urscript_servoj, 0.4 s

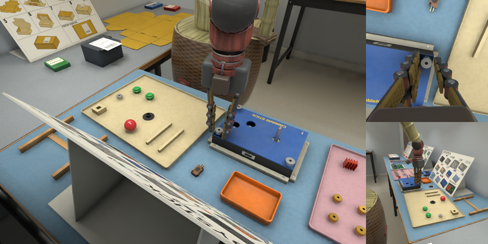R joints -43 11 37 97 0 35 18, 409 350 63, 0 0 -100, 42 -91 0, 25. Torso joints 247. Camera 764 599 457, -51 -55 -66, -72 69 -1
servoj([-0.7429, 0.1940, 0.6465, 1.6848, 0.0049, 0.6111, 0.3083])
rq_move(206)
set_torso([0.247])

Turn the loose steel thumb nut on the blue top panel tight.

servoj([-0.7418, 0.1991, 0.6446, 1.6783, 0.0032, 0.6195, -0.6608])
